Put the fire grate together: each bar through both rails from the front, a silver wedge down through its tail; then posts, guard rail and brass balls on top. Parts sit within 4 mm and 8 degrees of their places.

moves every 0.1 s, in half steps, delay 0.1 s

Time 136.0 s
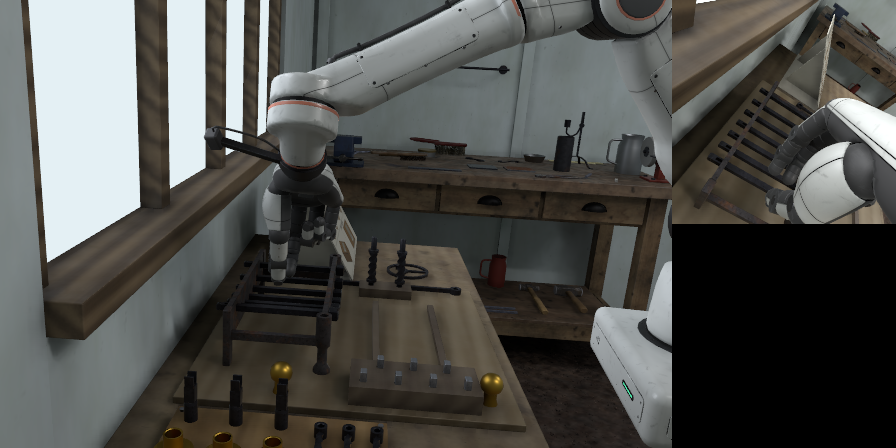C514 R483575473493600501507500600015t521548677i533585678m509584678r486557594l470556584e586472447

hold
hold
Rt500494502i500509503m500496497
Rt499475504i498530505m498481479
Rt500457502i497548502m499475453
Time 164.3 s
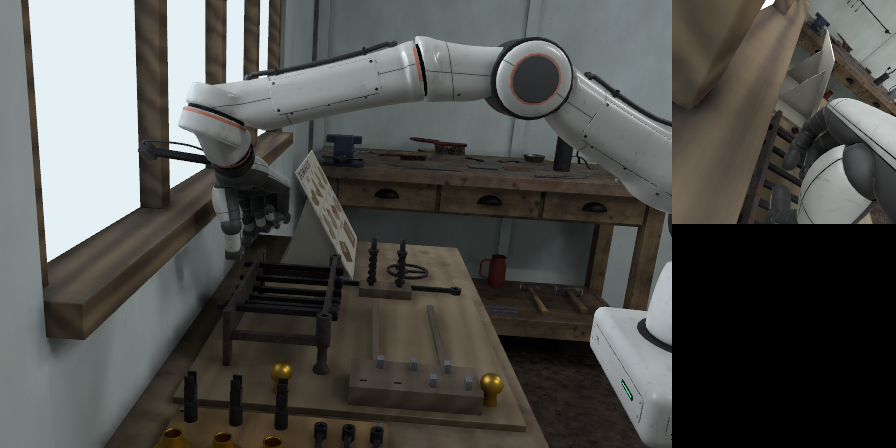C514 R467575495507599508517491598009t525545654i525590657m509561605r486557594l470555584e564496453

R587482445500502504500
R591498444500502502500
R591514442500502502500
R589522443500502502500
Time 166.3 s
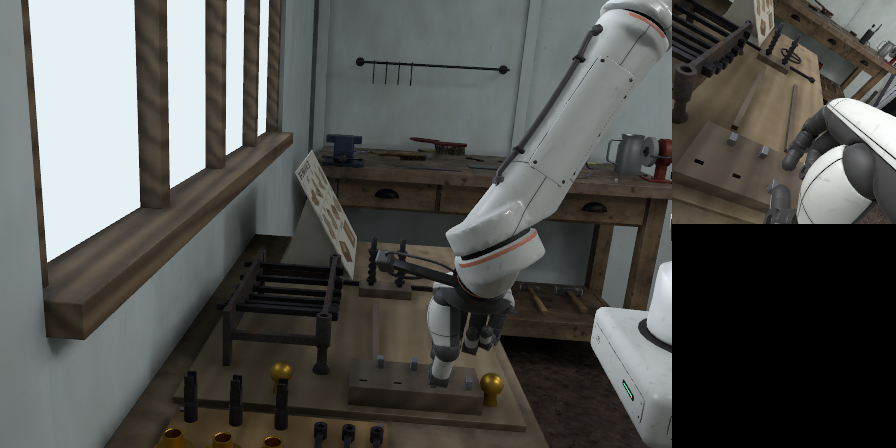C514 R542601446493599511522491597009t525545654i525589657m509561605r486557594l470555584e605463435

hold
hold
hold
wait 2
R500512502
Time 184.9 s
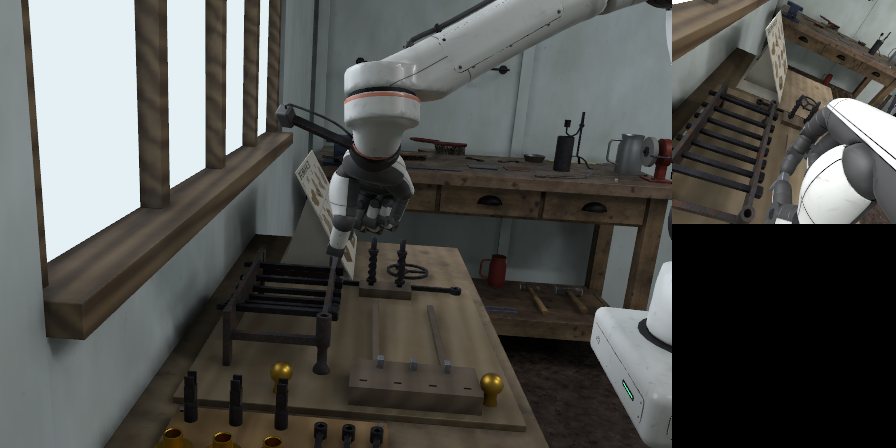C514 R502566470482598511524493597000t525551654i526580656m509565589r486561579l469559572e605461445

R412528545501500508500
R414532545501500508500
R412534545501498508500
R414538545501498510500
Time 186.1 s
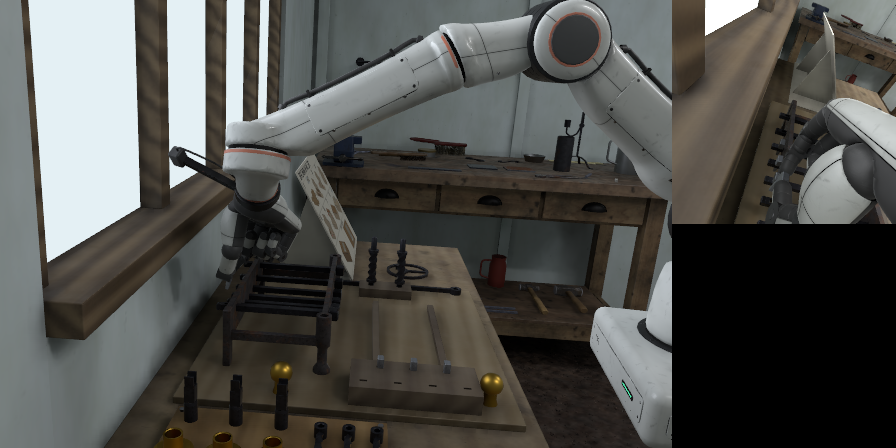C514 R461584490474596512523495597000t525551654i526580656m509565589r486561579l469559572e571486451

hold
hold
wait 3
R504504498499498490500
R504510496500498478500
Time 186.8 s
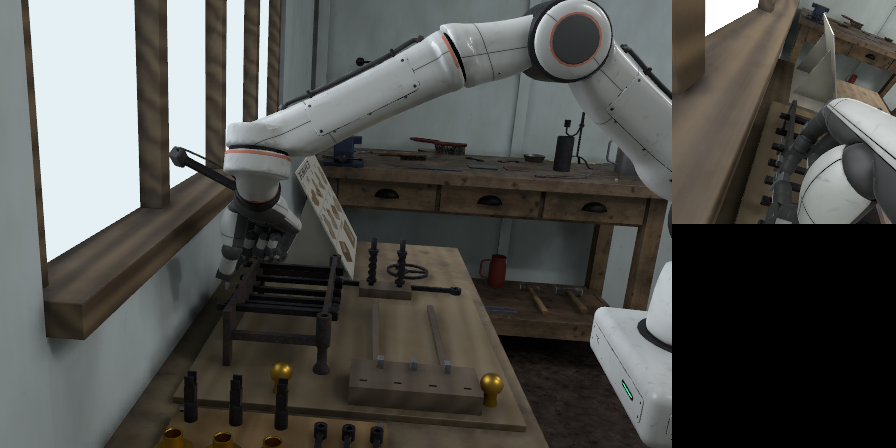C514 R462585490474596512523494597000t525551654i526580656m509565589r486561579l469559572e571486450

R502512496499496474500
R502512496498496476500
R502514498498498484500
R502516500499498492500
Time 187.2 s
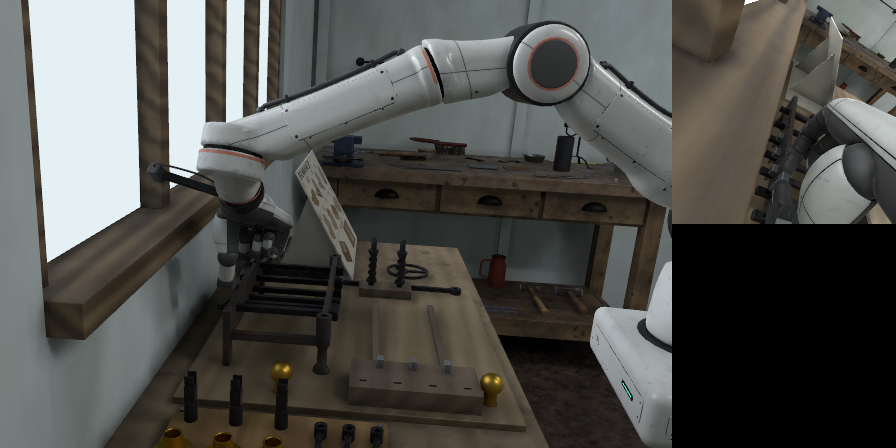C514 R463588488492599510519492598000t525551654i526580656m509565589r486561579l469559572e565493450

R502512502
R502506502
R502502502
R502502504
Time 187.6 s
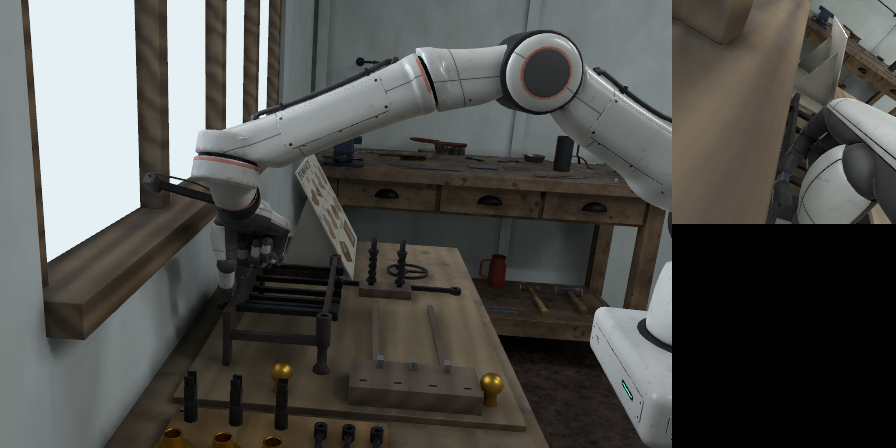C514 R463590488494599510518491598000t525551654i526580656m509565589r486561579l469559572e563496450

R503502506
R503502506
hold
hold
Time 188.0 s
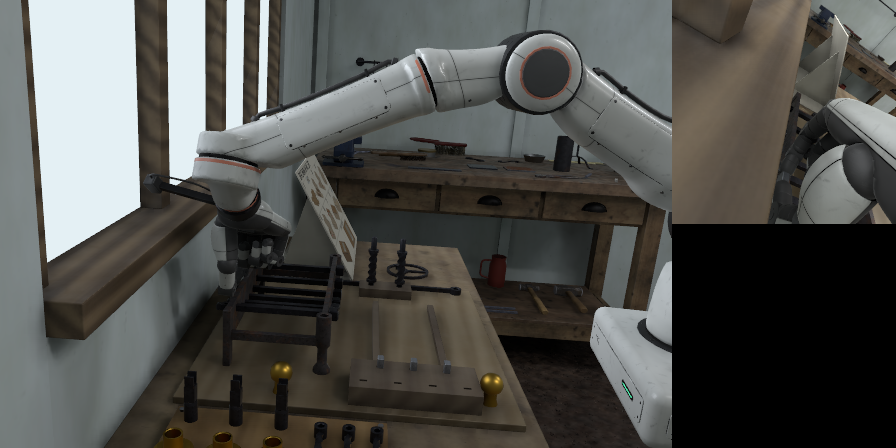C514 R463591489494599510518492598000t525551654i526580656m509565589r486561579l469559572e563496451

hold
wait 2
R500500500
R498504500
R496506500
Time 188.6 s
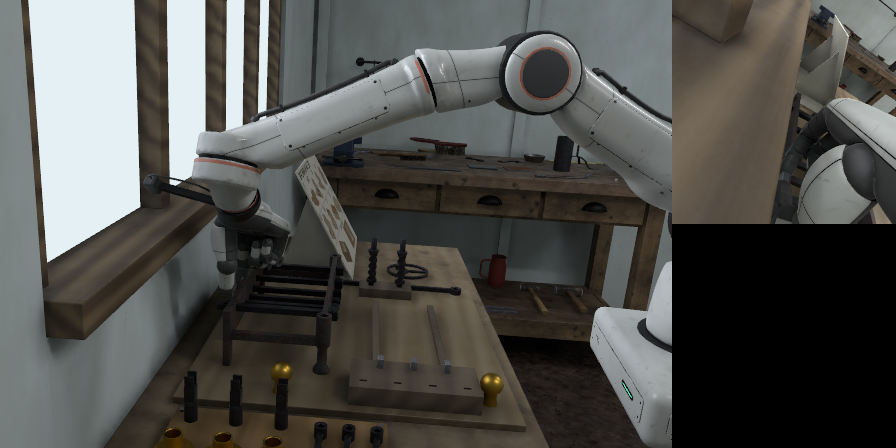C514 R462591489494599510518491598000t525551654i526580656m509565589r486561579l469559572e563496451

R494504501
R494504501
R496508500t502513494
R496506502t501506497i501494497
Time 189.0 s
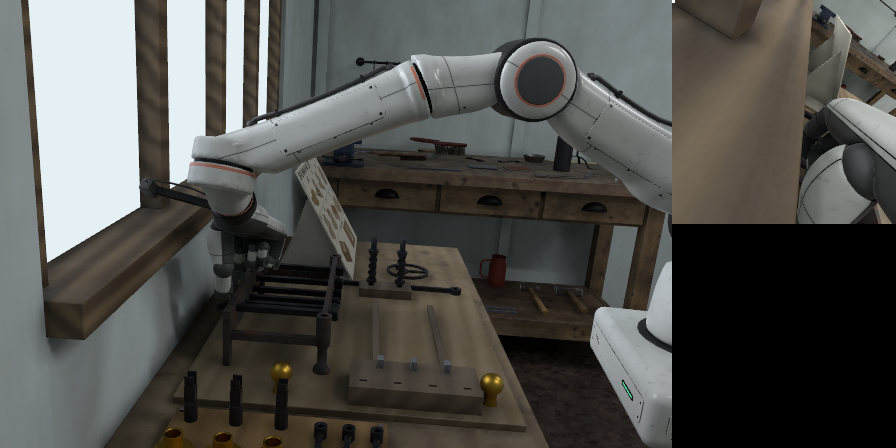C514 R461592489494599510519491598001t524551654i526580656m509565589r486561579l469559572e562499451

R498502502t501500500i500499500
Rt500499500i500501500
Rt500498500i500502500
Rt500498500i500502500
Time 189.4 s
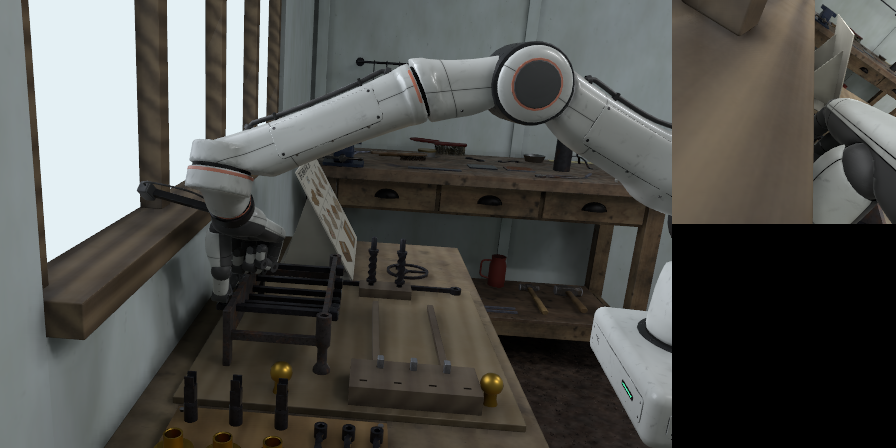C514 R460593489494599510518491598003t524549654i526582657m509565589r486561579l469559572e561500451

Rt500497500i499503500
Rt500496500i499506500m500498507r500499502l500499502
Rt500498500m500499508r500497509l501497507
Rt500499500m499500508r500498506l501498505
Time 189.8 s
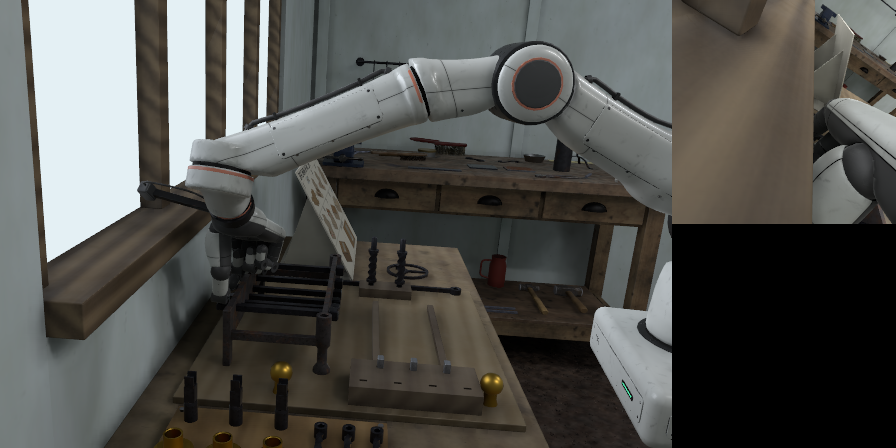C514 R460593489494599510518491598008t524545654i525587657m509563593r486560581l469558573e561500451

Rm499500508r500496506l501498508
Rm500499507r500497505
Rm500498505l501499505
Rm500500503r500500503
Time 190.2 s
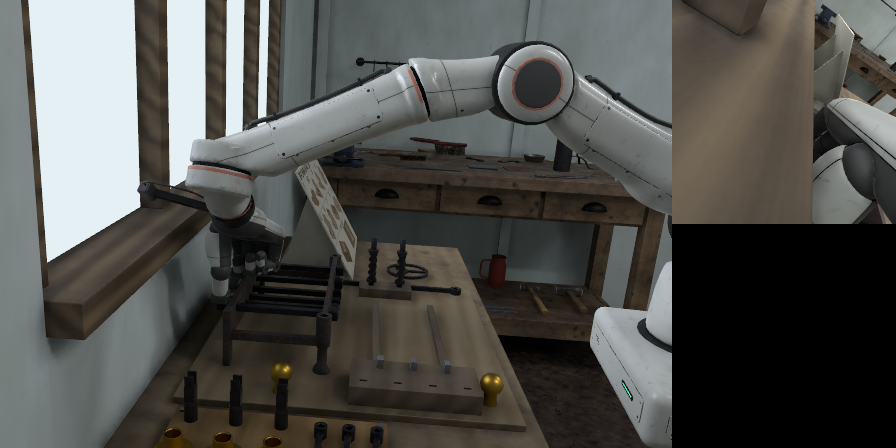C514 R460593489494599510518491598010t524545654i525589657m509562603r486556590l469555582e561500451

Rm500500502r500501502l500500502
Rr500501502l500500501
R504486500r500501502
R504470500
R508464497
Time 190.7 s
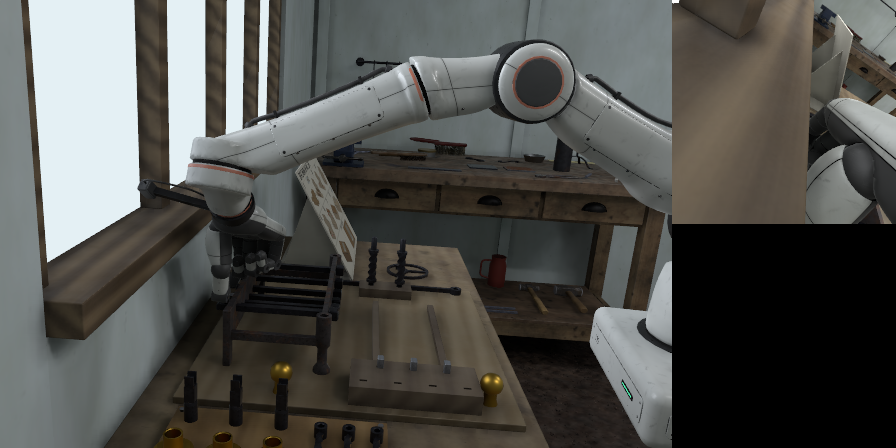C514 R461592489494599510518491598009t524545654i525589657m509562605r486557593l469555584e562499451

R514474495
R535486486
R560492474500502500500
R578494462
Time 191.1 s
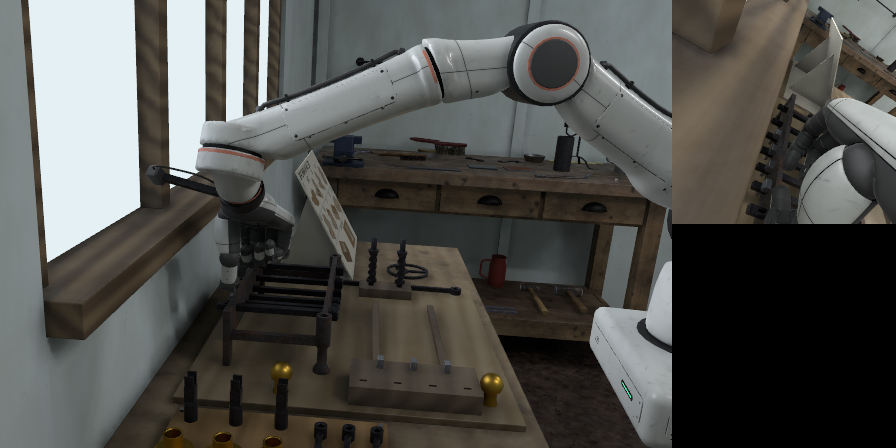C514 R466587487493599510519492598009t524545654i525589657m509562605r486557594l469555584e565493450

R594496454
R600498451500502500500
R603502451
R603506451500502498500
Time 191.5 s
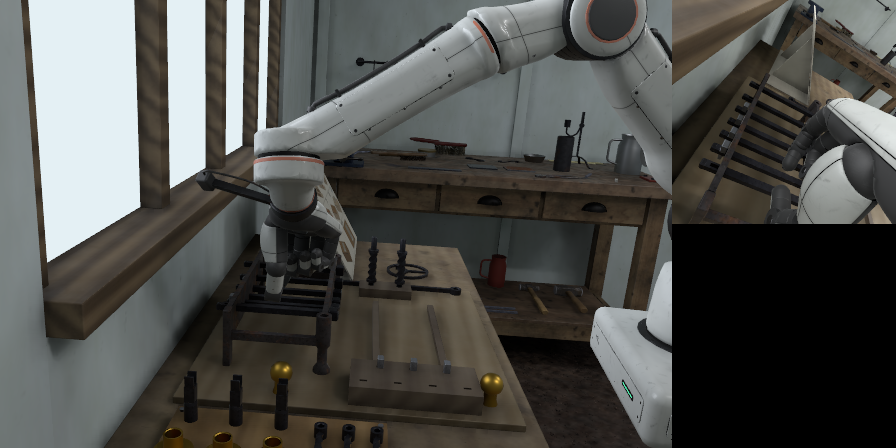C514 R486587477492599510520492598009t524545654i525589657m509562605r486557594l469555584e578479446

R600510451500504496500
R600516451
R598520454
R594528456500502498500
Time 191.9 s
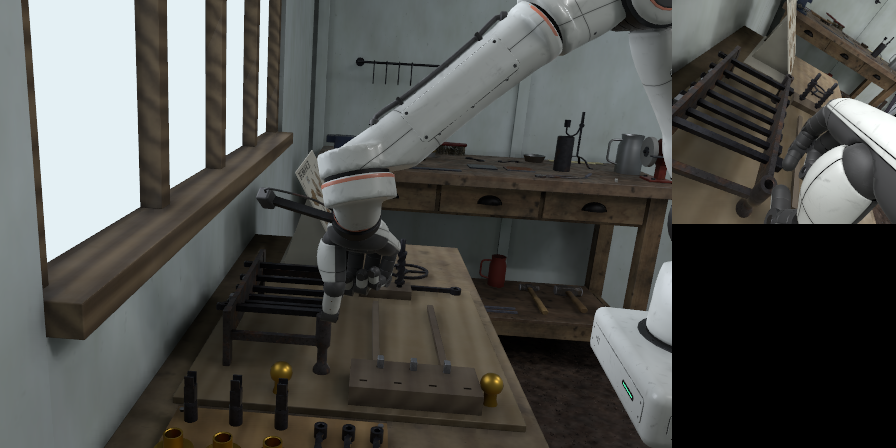C514 R507590466493599511521491597009t524545654i525589657m509562605r486557594l469555584e590469443

R582536461
R557540472
R537540484
R516528494
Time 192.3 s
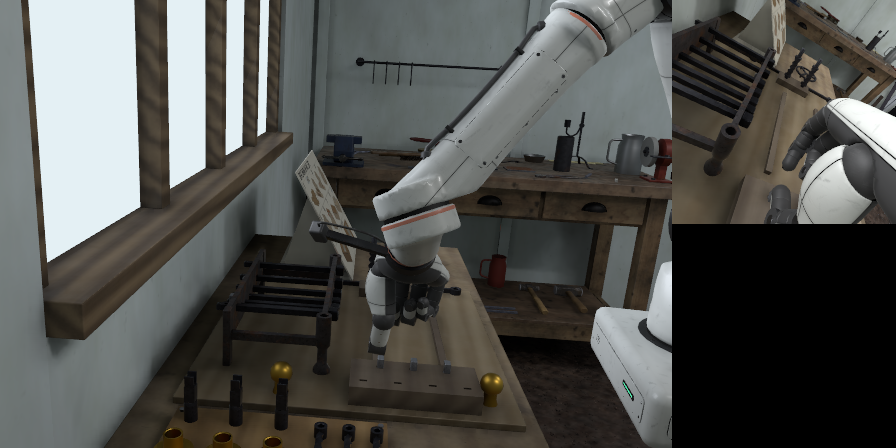C514 R522598459492599511522491597009t524545654i525589657m509562605r486557594l469555584e597466439

hold
hold
hold
R502500500
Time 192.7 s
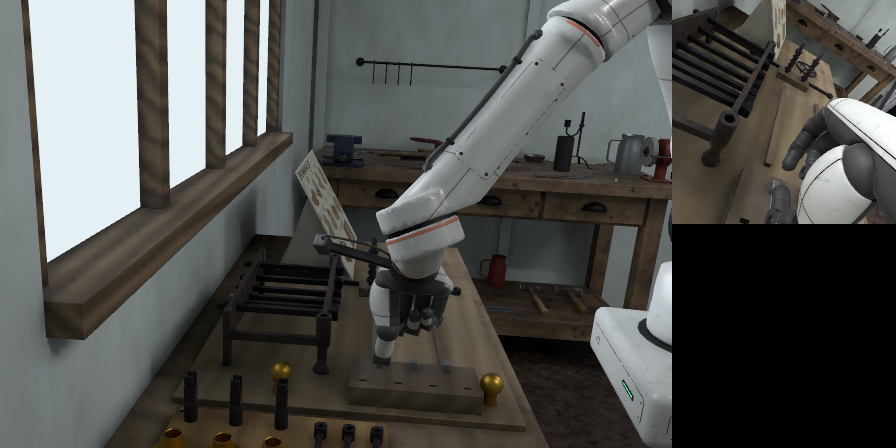C514 R524600458493599511522491597009t524545654i525589657m509562605r486557594l469555584e595467439

R502512500
R502524502
R502528502
R502524502
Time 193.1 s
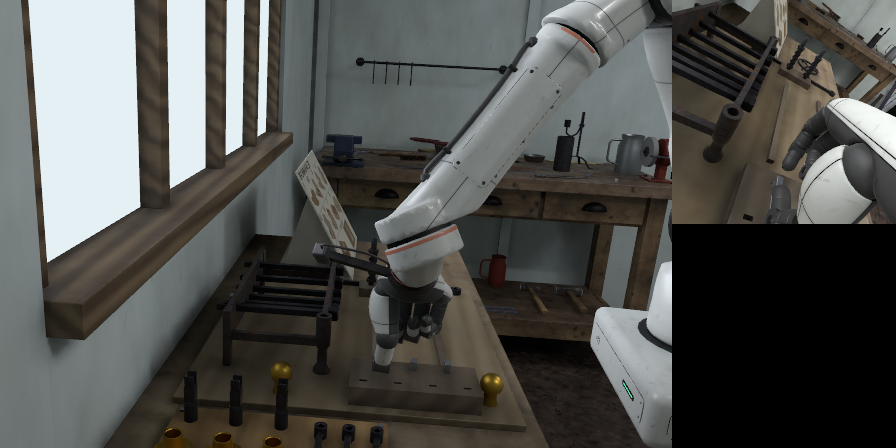C514 R524604458493599511522491597009t524545654i525589657m509562605r486557594l469555584e593468438

R502512500
R502502502
R502498502
Rt500502500i500497499
Rt500505500i501494499
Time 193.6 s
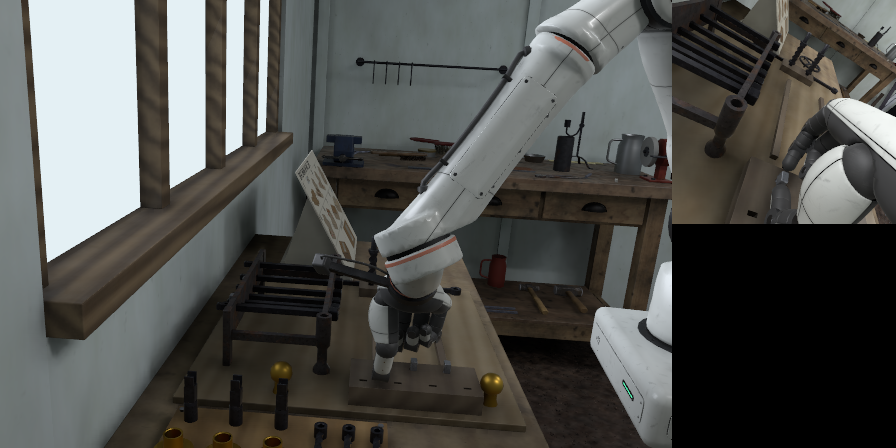C514 R524607458493599511522491597009t524545654i525589657m509562605r486557594l469555584e591469437

Ri501495500
Ri500495500
Rt500502500i500495500
Rt500502500i500495500
